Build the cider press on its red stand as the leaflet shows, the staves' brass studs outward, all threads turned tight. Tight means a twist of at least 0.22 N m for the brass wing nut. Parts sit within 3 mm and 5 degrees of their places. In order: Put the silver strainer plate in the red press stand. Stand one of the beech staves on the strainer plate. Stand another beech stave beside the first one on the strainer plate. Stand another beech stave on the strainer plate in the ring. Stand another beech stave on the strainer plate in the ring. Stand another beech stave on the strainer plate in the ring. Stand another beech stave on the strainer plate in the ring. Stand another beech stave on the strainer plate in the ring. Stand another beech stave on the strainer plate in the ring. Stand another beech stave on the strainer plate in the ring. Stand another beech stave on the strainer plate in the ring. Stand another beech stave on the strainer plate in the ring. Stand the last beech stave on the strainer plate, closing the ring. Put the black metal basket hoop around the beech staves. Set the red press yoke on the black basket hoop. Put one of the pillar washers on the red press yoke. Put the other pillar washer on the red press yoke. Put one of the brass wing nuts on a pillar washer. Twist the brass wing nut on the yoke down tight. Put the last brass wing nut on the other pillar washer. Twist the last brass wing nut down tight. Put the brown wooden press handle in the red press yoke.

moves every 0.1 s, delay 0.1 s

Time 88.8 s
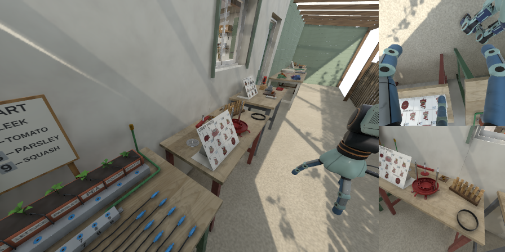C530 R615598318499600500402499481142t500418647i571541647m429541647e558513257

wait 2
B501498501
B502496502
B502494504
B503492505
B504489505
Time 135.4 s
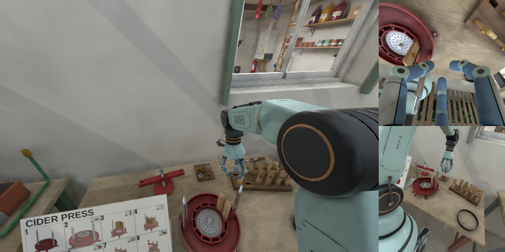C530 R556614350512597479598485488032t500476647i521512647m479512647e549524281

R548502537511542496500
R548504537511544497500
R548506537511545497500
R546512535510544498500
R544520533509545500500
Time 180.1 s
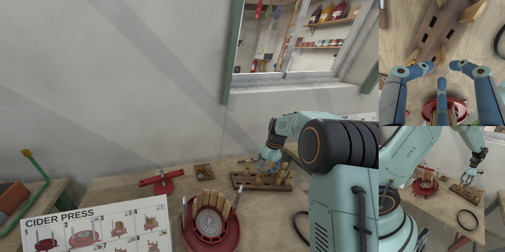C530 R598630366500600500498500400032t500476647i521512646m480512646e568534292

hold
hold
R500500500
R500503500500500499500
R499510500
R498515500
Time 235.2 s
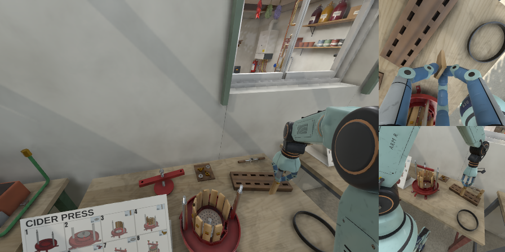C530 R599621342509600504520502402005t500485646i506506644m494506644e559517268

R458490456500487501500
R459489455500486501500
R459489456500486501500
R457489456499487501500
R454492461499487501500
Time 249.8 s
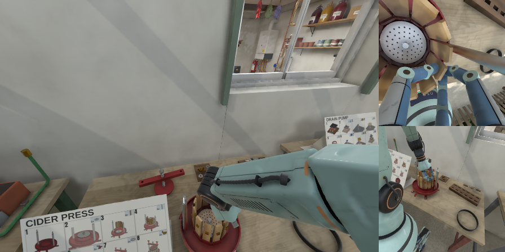C530 R539628311534592519592472472005t500486645i505507645m494506645e551511246

R500500500
R500499500t500513494i485486487m516488488
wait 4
Rt500510495i488489490m513491491
R501500500t500503498i496496497m504497497
Rt500499500i501501500m499500500
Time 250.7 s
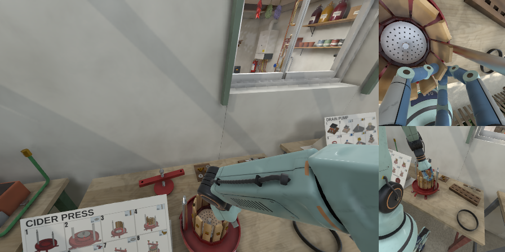C530 R539628311534592519592472472006t500485645i505507645m493506645e551511246

Rt500497500i503502500m497501500
Rt500495500i504502500m496502500
Rt500491500i514505500m490505500
Rt500492501i513504501m490505501
Rt500498501i509502501m492503501
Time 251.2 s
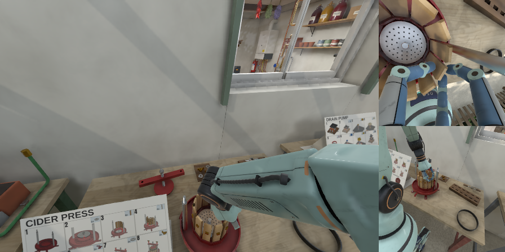C530 R539628311534592519592471472026t500475646i516511646m484510646e551511246

R500499500t500502501
R500493500
R501485499500501500500
R504482496501503501500
R510482492502507503500
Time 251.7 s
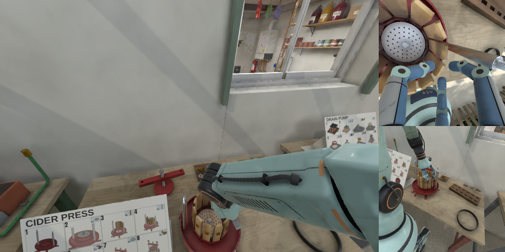C530 R540623311534592519591472470029t500477646i519512646m480511646e553510241

R524481486503514506500
R537482483504520508500t500494500i506503500m495503500
R549492486504525509500t500482500i516509500m484509500
R558503493504527509500t500472500i525514500m475514500
R560513500504527508500t500472500i525514500m475514500
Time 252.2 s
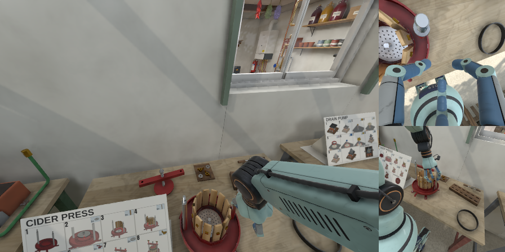C530 R560618304526596514577489437062t500459647i533519647m467519647e553510223

R562520504503527508500
R562524507503526507500
R561524509502525506500t500498500
R563523509502527507500
R561522509502528507500
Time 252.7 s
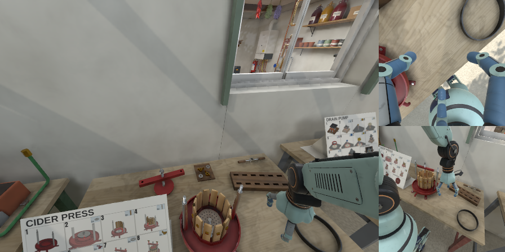C530 R592629307515598509538502408099t500442647i550529647m450528647e549511245

R562522508501531507500
R562522507500532507500
R561525506499532507500
R557529505498531506500
R550531505498528505500
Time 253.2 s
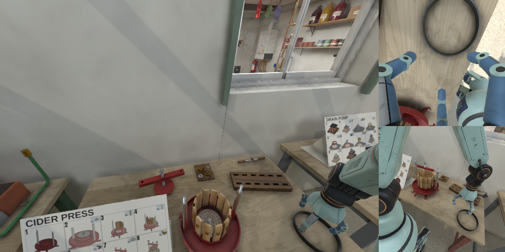C530 R624641311504600502481503402099t500442647i550529647m450529647e572520269

R542530504499523503500
R529524503499516502500
R518517502499510501500
R508510501
hold
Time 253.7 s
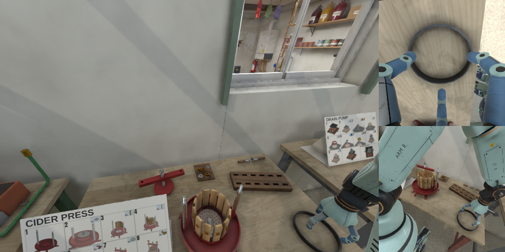C530 R638652312499600500455499411099t500442647i550529647m450529647e586529278

hold
R500500500500500500500
hold
Rm499501500
Rt500492500i508505500m492505500
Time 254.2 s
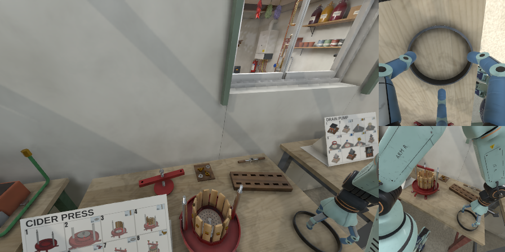C530 R638652312500600500455499411099t500442647i550529647m450529647e586529278

Rt500474496i523513496m477513496
Rt500462489i533519490m464521488
Rt500462482i533519484m467519484
Rt500475485i525514485m476514485
Rm488507491
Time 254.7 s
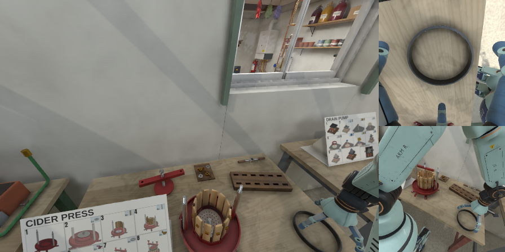C530 R638652312500600500455499411142t500401635i590552633m409552633e586529278

hold
hold
Rt500499498
R500501500t500506504i494497504m506497504
R498507501t500512509i488494508m512493508
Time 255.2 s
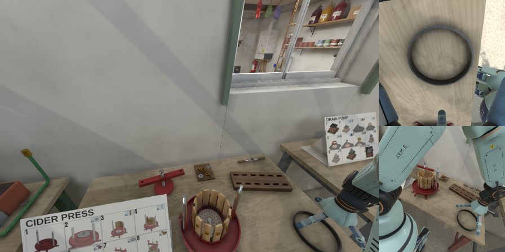C530 R638652312500600500455500411142t500393629i594554630m406554630e586529278

R496514502t500511509i489494507
R496520502t500505504i496498502m503498502
R498523502t500504503i496498503m503498503
R499521501t500502501i496497503m505497503
R500517500t500503503i497498503m505497504
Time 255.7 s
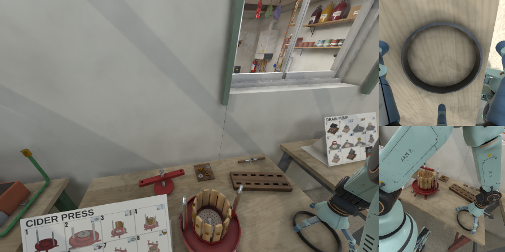C530 R637662313499600499455499411142t500404638i583548638m417548638e590534282

R500510500t500511507i491495507m510494508
Rt500511507i491495507
Rt500511506i490494507m510494506
Rt500508503i491495504m506497503
Rt500495497i501500500m502499501
